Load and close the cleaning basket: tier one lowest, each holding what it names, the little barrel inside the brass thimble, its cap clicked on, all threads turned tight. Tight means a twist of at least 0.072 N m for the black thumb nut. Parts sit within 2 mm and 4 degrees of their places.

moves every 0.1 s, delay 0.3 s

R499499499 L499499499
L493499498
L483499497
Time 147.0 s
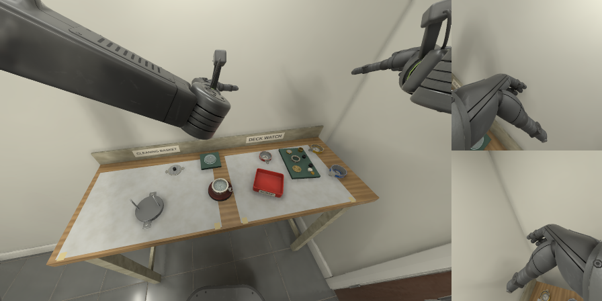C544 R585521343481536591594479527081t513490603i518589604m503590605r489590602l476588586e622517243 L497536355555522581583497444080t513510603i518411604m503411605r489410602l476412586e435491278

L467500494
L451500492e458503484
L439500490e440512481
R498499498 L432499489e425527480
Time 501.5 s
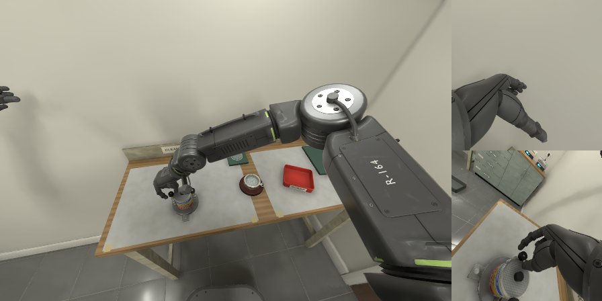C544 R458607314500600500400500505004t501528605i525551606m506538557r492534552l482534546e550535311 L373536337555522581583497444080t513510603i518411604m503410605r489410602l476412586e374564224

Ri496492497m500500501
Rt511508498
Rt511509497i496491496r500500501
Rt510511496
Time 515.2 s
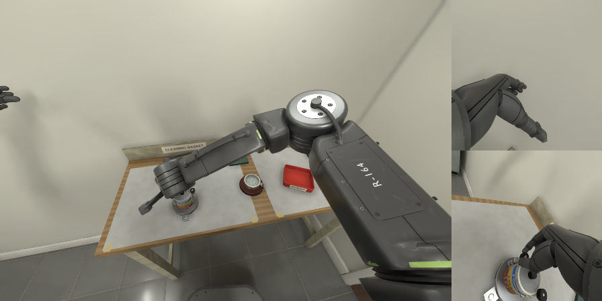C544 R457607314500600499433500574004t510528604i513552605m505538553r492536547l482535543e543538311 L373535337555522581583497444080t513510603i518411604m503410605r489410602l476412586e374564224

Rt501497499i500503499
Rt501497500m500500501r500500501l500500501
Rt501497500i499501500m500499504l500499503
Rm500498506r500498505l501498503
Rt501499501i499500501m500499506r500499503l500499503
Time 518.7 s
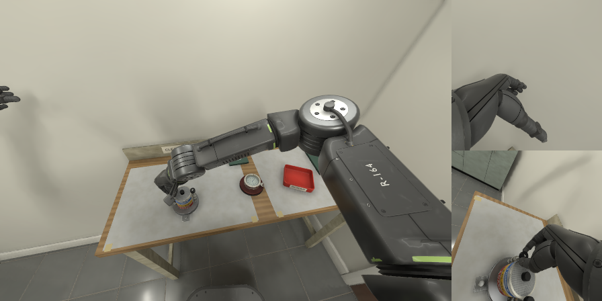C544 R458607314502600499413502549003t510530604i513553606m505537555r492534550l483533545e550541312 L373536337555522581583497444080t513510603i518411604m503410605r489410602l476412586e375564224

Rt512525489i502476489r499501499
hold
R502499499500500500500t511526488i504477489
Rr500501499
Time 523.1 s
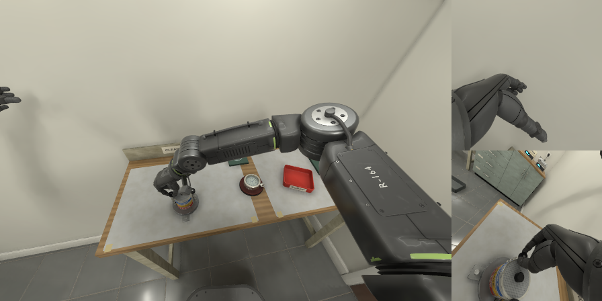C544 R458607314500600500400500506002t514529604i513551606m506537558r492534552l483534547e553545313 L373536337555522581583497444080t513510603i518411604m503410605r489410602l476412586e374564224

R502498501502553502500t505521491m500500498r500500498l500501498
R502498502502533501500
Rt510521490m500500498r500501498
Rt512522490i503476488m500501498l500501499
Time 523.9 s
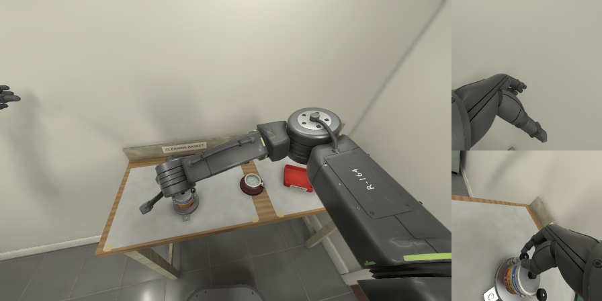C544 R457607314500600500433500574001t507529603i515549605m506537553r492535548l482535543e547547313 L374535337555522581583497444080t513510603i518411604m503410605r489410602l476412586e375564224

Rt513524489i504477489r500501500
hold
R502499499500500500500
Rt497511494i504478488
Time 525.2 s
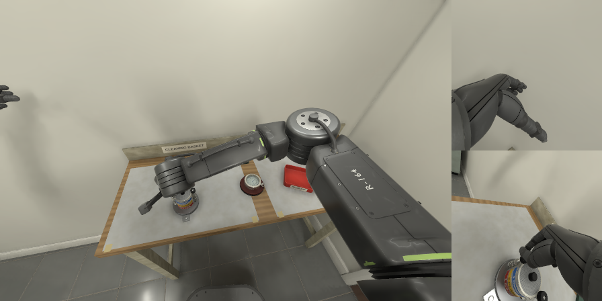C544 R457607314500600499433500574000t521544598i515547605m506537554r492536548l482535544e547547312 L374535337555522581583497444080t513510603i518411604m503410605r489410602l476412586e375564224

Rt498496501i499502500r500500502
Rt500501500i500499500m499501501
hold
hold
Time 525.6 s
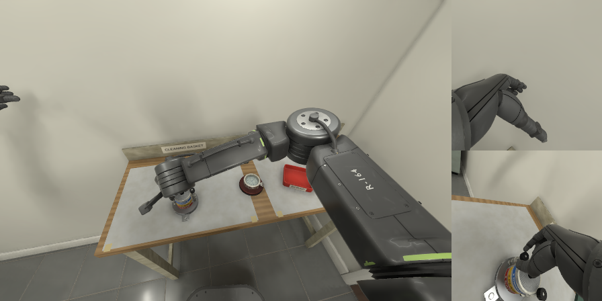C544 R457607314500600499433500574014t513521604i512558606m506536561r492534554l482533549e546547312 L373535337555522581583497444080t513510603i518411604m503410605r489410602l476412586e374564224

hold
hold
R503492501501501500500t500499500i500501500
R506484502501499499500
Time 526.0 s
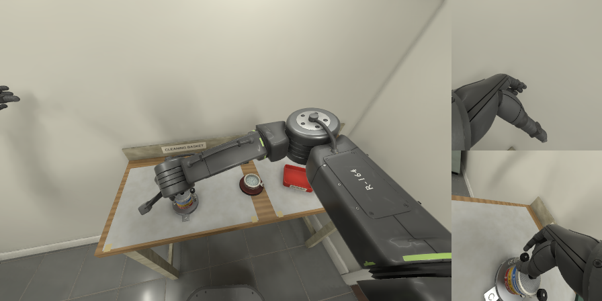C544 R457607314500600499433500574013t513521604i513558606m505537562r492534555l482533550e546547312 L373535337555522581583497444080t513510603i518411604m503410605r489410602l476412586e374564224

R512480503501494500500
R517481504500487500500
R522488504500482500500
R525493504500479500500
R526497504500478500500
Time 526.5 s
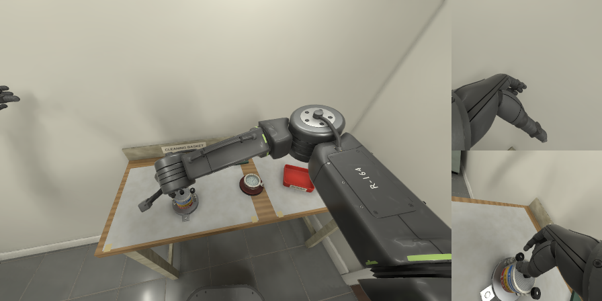C544 R458603314500600500432500573015t512521604i513559606m505537562r492534555l482533550e548545312 L373535337555522581583497444080t513510603i518411604m503410605r489410602l476412586e374564224

R526499504500477500500e534496497
R525501504500479500500
R523504504500481500500
R518509503500485500500
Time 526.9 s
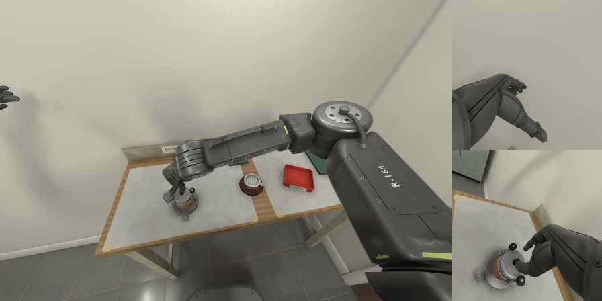C544 R465600316500600500417500556015t512521604i513559606m505537562r492534555l482533550e559543312 L373535337555522581583497444080t513510603i518411604m503410605r489410602l476412586e374564224

R512513501500489500500
R506515500
R503514499
R501509499500499500500
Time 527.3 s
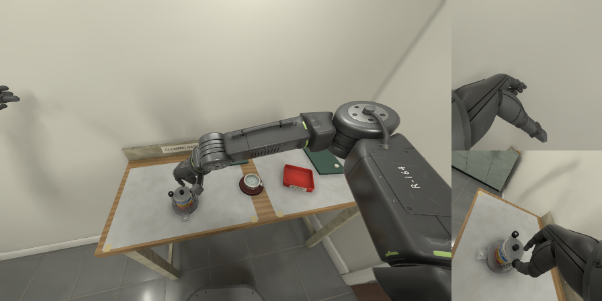C544 R473601318500600501407500536015t512521604i513559606m505537562r492534555l482533550e569543311 L373535337555522581583497444080t513510603i518411604m503410605r489410602l476412586e374564224

R501505499
hold
hold
hold
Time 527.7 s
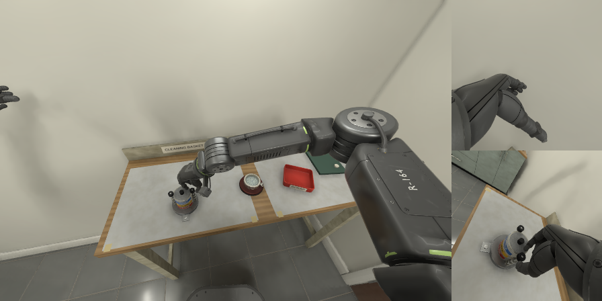C544 R474606318500600501405500531015t512521604i513559606m505537562r492534555l482533550e570546311 L373535337555522581583497444080t513510603i518411604m503410605r489410602l476412586e374564224

Rt500501500i499496500
Rt500504500i500493500
Ri500493500
Ri501492500
Rt500503500i501493500
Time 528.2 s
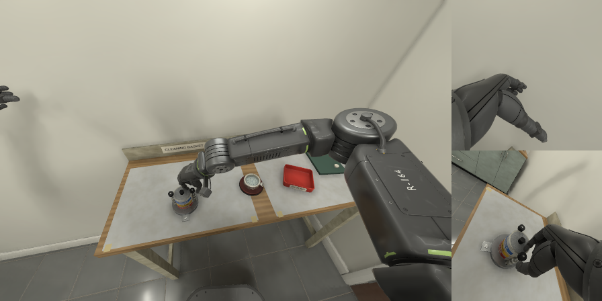C544 R474606318500600501405500531014t512521604i513558606m505537562r492534555l482533550e570547311 L373535337555522581583497444080t513510603i518411604m503410605r489410602l476412586e374564224

Ri500498500
Rt500503500
Rt500504499i501489497
Rt501513496i504477492m501500498r500500498l500500499
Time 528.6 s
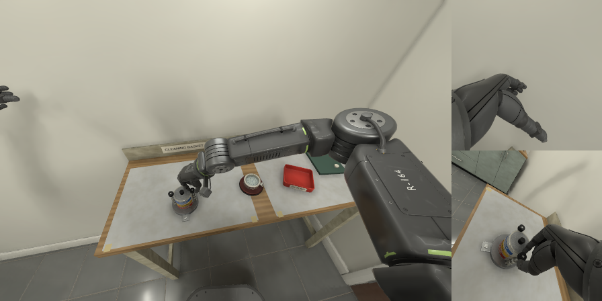C544 R474606318500600501405500531008t513524604i513552607m505537562r492534555l482533550e570547311 L373535337555522581583497444080t513510603i518411604m503410605r489410602l476412586e374564224

Rt502522491i506469485m501500497l500500498
Rt503524490i507468484r500500497
Rm500500497l501500498
R503500499500504500500i506471485r500500498l501500498
R503500499499522500500m500500497r500500498
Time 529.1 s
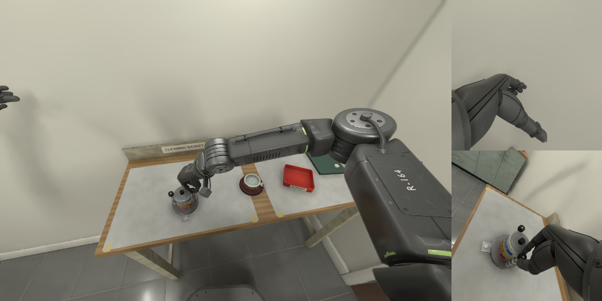C544 R474606318500600501405500531005t513526604i513549607m505537561r492534554l482533549e570547311 L373535337555522581583497444080t513510603i518411604m503410605r489410602l476412586e374564224

R503500500499544500500r500500498l500500498
R502500500500561500500e473506505
R502499500501565500500m500500498r500500498l500500498e458493504
R503499501502548501500
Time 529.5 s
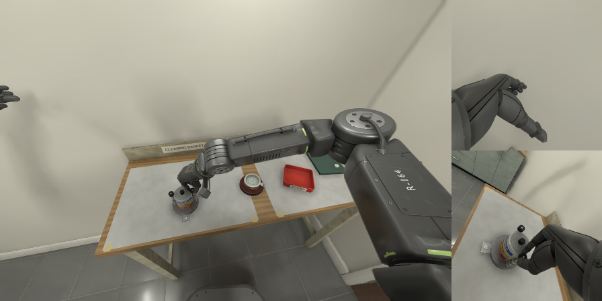C544 R474606317500600500407500536004t513527604i513549606m506537558r492534551l483533547e570547311 L373535337555522581583497444080t513510603i518411604m503410605r489410602l476412586e375564224

R503499499502527501500t510522491m500500498r500501498l500501498
hold
R504499499t513523490m500500498
hold
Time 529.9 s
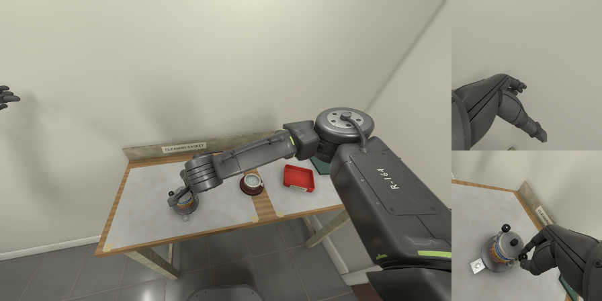C544 R474606318500600499448501585003t506528603i514549606m506537555r492533549l482533545e560546313 L373535337555522581583497445080t513510603i518411604m503410605r489410602l476412586e375564224

Rt514523490m500501498r500501499l500501499
R502499499500500500500
Rt515522491
R502500499
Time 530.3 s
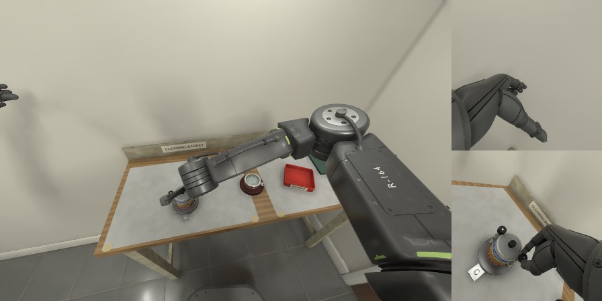C544 R474605318499600500455499589002t506528603i514548606m506537553r492534548l482534543e558545313 L374534337555522581583497444080t513510603i518411604m503410605r489410602l476412586e375564224

Rt507517493r499501500
Rt506516494i504474487
Rt503507498i501488496
Rt501500500i500501500r501499500
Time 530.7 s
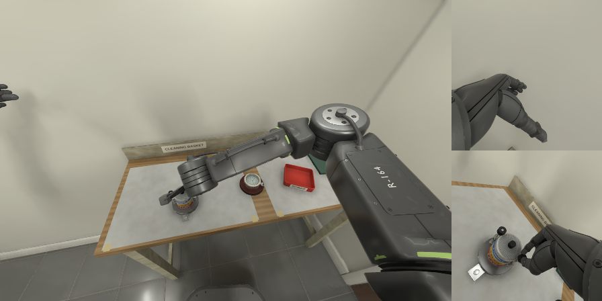C544 R474605318499600500455500589000t508532602i514548606m506538552r492535547l482535543e558545313 L373534337555522581583497444080t513510603i518411604m503410605r489410602l476412586e375564224

Rt501499500i500501500
Rt501497500i500501499
Rt501496500i500501499
Rt500494501i500502499
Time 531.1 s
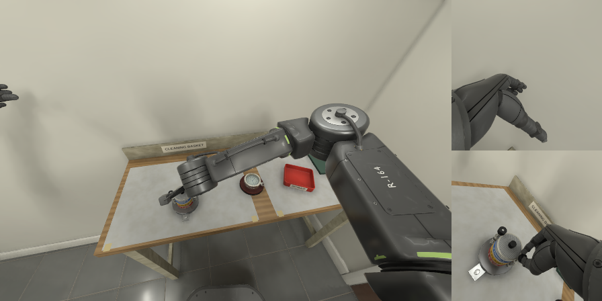C544 R474605318499600500455500589000t507532601i514550607m506538552r492535547l482535542e558545313 L373534337555522581583497444080t513510603i518411604m503410605r489410602l476412586e375564224

Rt502488503i499508499m500499504r500499502l501498502
Rt503485504i498508499m500499505r499499505l500498505
Rt505482504i499504499m500498507r499499504l500499504
Rt505484503i499500500m500499506l500499502
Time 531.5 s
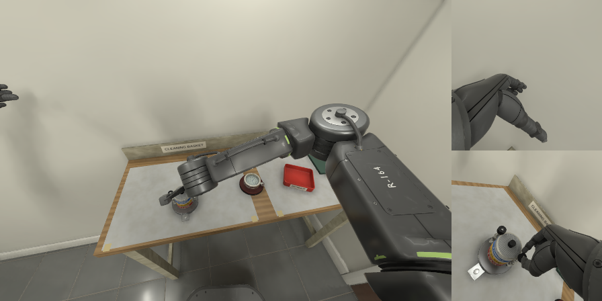C544 R474605318499600500455500589002t509531600i514552606m506538552r492535547l482535542e558545313 L373534337555522581583497444080t513510603i518411604m503410605r489410602l476412586e374564224

Rt502499501i500498500r500501503l500500503
Rt500506500r500500504
R501500499500485499500t499509500m499500502r500501503e509492499
R503500499500463499500r500500502l501500501
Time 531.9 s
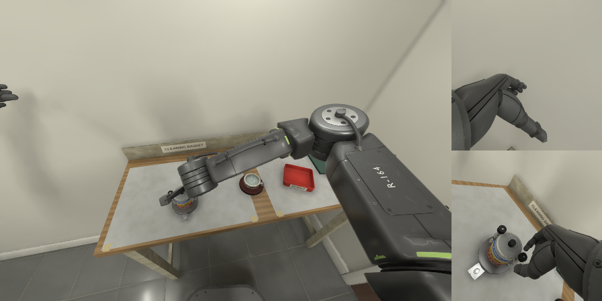C544 R474605318499600500455500589021t514513605i513558605m506536560r492534551l482533547e558545313 L373534337555522581583497444080t513510603i518411604m503410605r489410602l476412586e374564224

R503500499500443499500l501500501e533486495
R504499499499434500500
R502498500500447501500m500501500
R500497501500469503500
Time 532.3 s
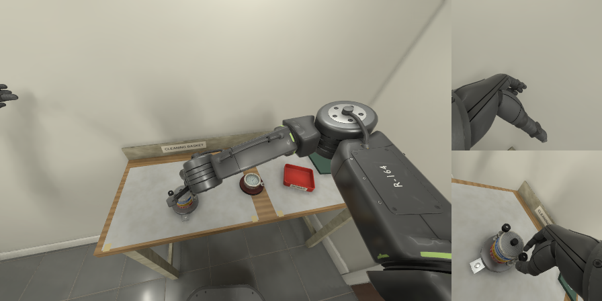C544 R474606318501600500436501577012t513521605i513557605m505536562r492534555l482533549e560543312 L373534337555522581583497444080t513510603i518411604m503410605r489410602l476412586e374564224

hold
R500499500500497501500
hold
hold
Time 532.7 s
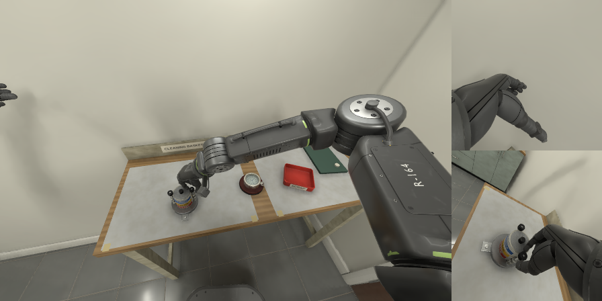C544 R474605318500600500405500532012t513522605i513557605m505537562r492534555l482533550e568540311 L373534337555522581583497444080t513510603i518411604m503410605r489410602l476412586e374564224

Rt500505499i500497500
Rt500506499i500496500
Rt500506500i500496500
Rt500499500i500496500
Ri500496500
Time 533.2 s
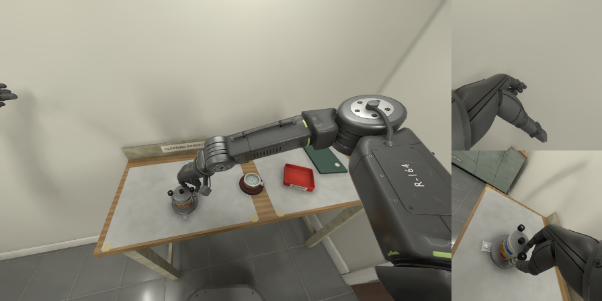C544 R474605318500600500405500531010t513524605i513556605m505537562r492534555l482533550e568540311 L373534337555522581583497444080t513510603i518411604m503410605r489410602l476412586e374564224

R501499499t500502500i500498500
Rt501513497i502490497m500500499r500500499l500500499
Rt502523492i503481492m500500497r500500497l500500498
Rt503527488i505476488
Rm500500497l501500498
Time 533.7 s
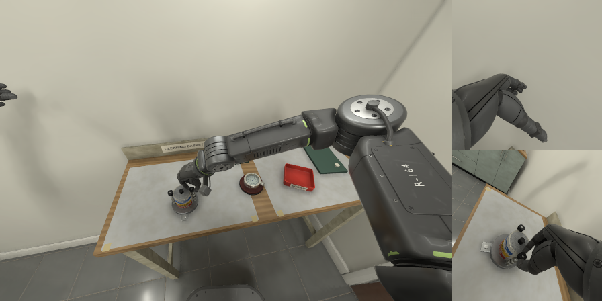C544 R474605318500600500405500531007t513525605i513552606m505537562r492534555l482533550e568540311 L373534337555522581583497444080t513510603i518411604m503410605r489410602l476412586e374564224

R501500500500506500500t502526489i505476488m500500497r500500498l501500498
R502500500500526500500t502525489r500500498
R502500500500547500500m500500497r500500498l500500498
R501499500501563500500e470506505
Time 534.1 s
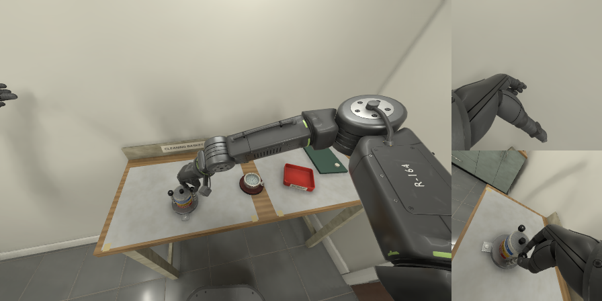C544 R474605318500600500405500531003t513528604i513551605m505537559r492534553l483533548e569540311 L373534337555522581583497444080t513510603i518411604m503410605r489410602l476412586e374564225

R502499501501563501500t505525489i504476489m500500498r500500498l500500498e462499504
R502498500502544501500t507525489m500500498r500500498
R502499500502523501500t509520492i503481492m500500498l500501498
Rt511520493i501482493m500500498r500501498
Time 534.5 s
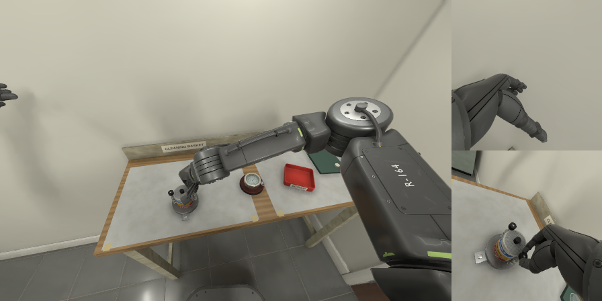C544 R474605318501600499432501573002t508529604i514551605m505537556r492534551l482533545e565541312 L373534337555522581583497444080t513510603i518411604m503410605r489410602l476412586e374564225

Rt513523491i502480491m500501498
Rt514526489i505478490l500501499
R502499499500500500500r499501499
Ri504478489
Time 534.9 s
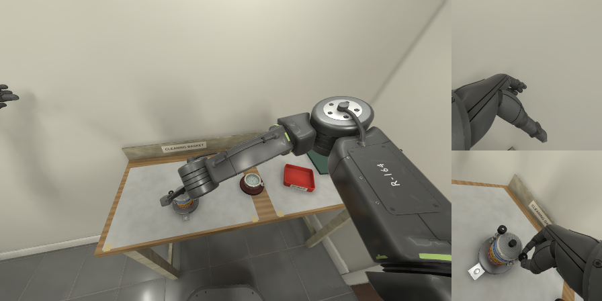C544 R474606318499600501456499590003t506528604i513550605m505537554r492534548l482534543e557541312 L373535337555522581583497444080t513510603i518411604m503410605r489410602l476412586e375564224

Rt513526488
hold
Rt514527488r500501500
R501499499
hold
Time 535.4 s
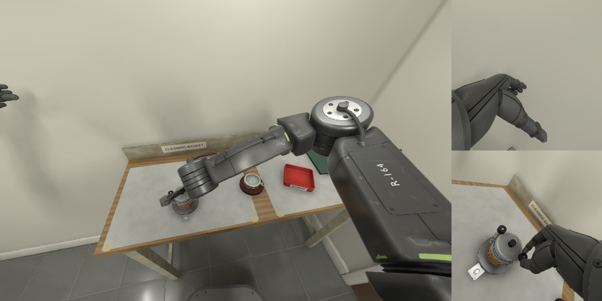C544 R474606318499600501456499590003t507528604i514550605m505538552r491535547l482535543e557541312 L373535337555522581583497444080t513510603i518411604m503410605r489410602l476412586e374564224

Rt515527488i504479490
hold
hold
Rt516528487
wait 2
Rt512520492i502485494
Rt504506499i501495499
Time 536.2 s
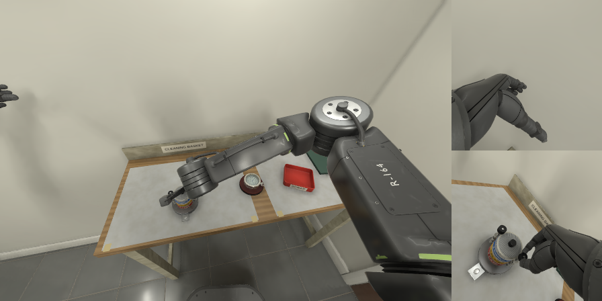C544 R474606318500600500455499590003t508528604i513550605m505538552r491536547l482535543e557541312 L373535337555522581583497444080t513510603i518411604m503410605r489410602l476412586e374564224

Rt500499500i500501500
Rt500499500i500501500
Rt501498500i500502500
Rt501498500i500502500
Rt501496500i500504500
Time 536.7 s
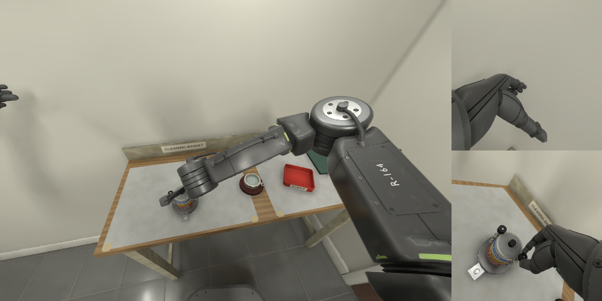C544 R474606318500600500455499590005t507527604i513551605m505538552r491536547l482535543e557541312 L373535337555522581583497444080t513510603i518411604m503410605r489410602l476412586e374564224

hold
Rt501497500m500499502r500500501l500500501
Rt503499500i499500500m500499505l500499503
Ri499500500m500498506r500498505
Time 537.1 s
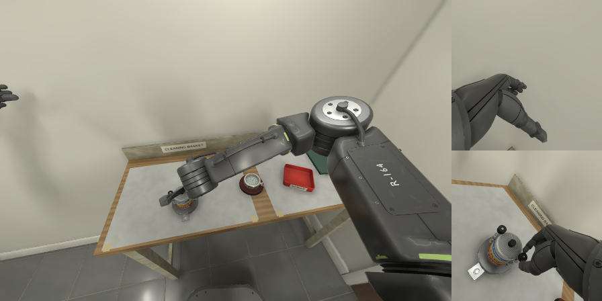C544 R474606318500600500456499590010t508523604i513555605m505538552r491536547l482535543e556541312 L373535337555522581583497444080t513510603i518411604m503410605r489410602l476412586e374564224

Rt503500500m500499506r500499503l501498505
Rt502500500m500501503r500498505l500500503
Rm500501503r500499504l500500503
Rm500500502
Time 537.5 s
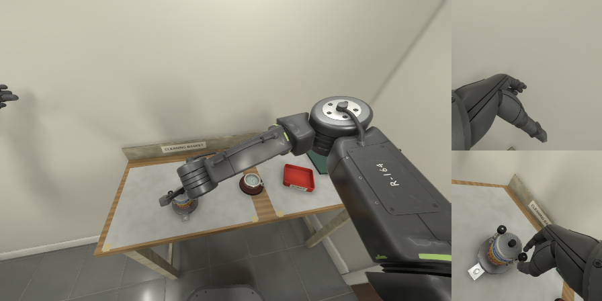C544 R474606318500600500456499590012t510522604i513556605m505536557r491535550l482534545e556541312 L373535337555522581583497444080t513510603i518411604m503410605r489410602l476412586e374564224

Rm500500502
Rm500500502r500500501
Rl501500501
hold
R501495499e499492499
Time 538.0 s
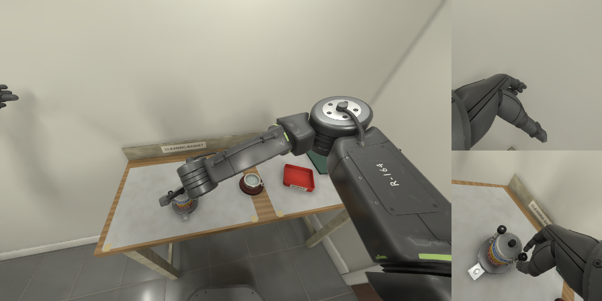C544 R474606318500600500456499590012t512522604i512556605m505537562r492533555l482534549e556541312 L373535337555522581583497444080t513510603i518411604m503410605r489410602l476412586e374564224

R502487499l500499501e499481497
R504473499502500501500e502470494
R507460500505500503500e509467492
R514451503510500507500e523467490
R524449506513500510500e535463485
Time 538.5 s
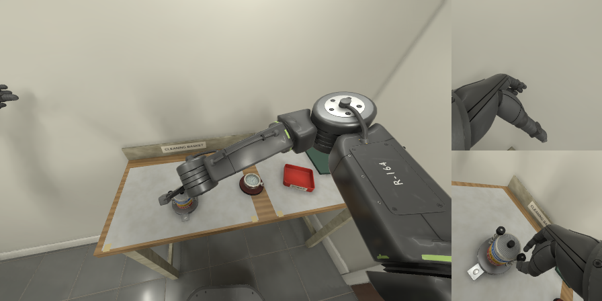C544 R474603318499600501456499590012t512522604i512556605m505537562r492533555l482533550e556539312 L373535337555522581583497444080t513510603i518411604m503410605r489410602l476412586e374564224

R533454509515500511500e544469483
R536461510514500510500e549478483
R532472510511500508500e542490486
R524481507507500505500
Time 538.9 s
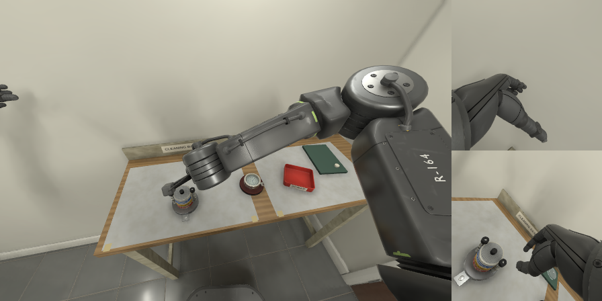C544 R479588320491599512456486589012t512522604i512556605m505537562r492533555l482533551e563528309 L373535337555522581583497444080t513510603i518411604m503410605r489410602l476412586e374564224

R514490505
R507495501
hold
hold
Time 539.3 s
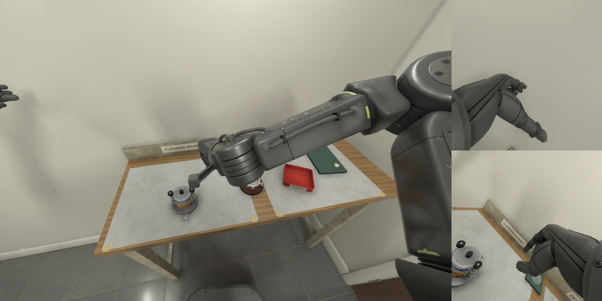C544 R488579323483596523458471586012t512522604i512556605m505537562r492533555l482533551e577522304 L373535337555522581583497444080t513510603i518411604m503410605r489410602l476412586e374564224

hold
hold
hold
hold
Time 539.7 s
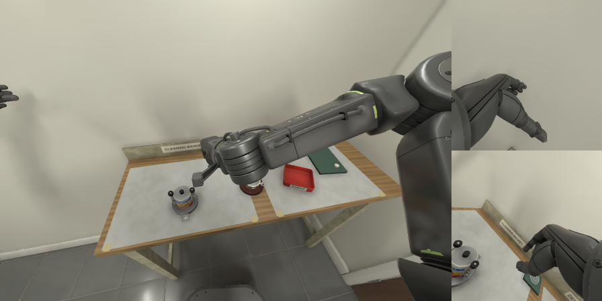C544 R489578324483596524458471586012t512522604i512556605m505537562r492533555l482533551e579522303 L373535337555522581583497444080t513510603i518411604m503410605r489410602l476412586e374564224

hold
hold
hold
hold
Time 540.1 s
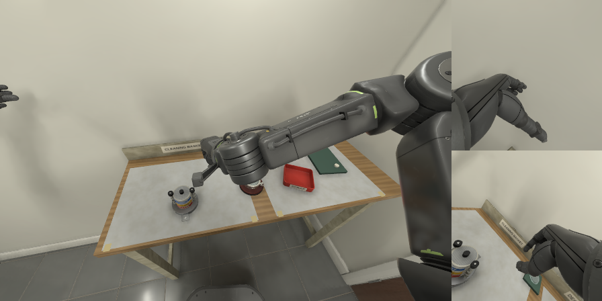C544 R489578324483596524458471586012t512522604i512556605m505537562r492533555l482533551e579522303 L373535337555522581583497444080t513510603i518411604m503410605r489410602l476412586e374564224

hold
hold
hold
hold
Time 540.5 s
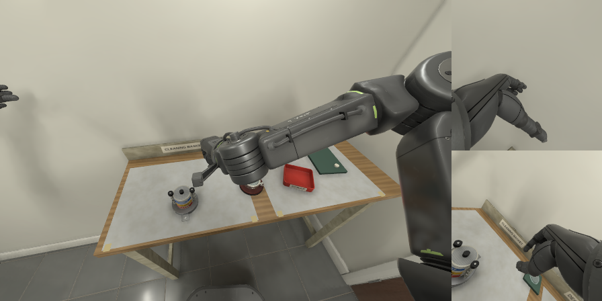C544 R489578324483596524458471586012t512522604i512556605m505537562r492533555l482533551e579522303 L373535337555522581583497444080t513510603i518411604m503410605r489410602l476412586e374564224

done
